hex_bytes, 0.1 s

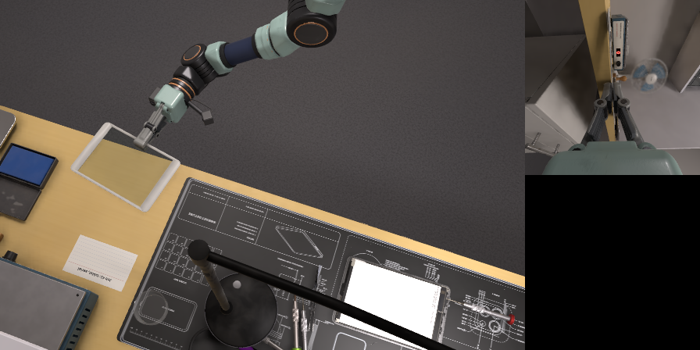R -259 962 479, -50 0 -87, 0 -100 0, 0. Base. Camera 962, 0 92 39, 100 0 0

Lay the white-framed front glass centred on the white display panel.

80384B803800800800FFF800800800
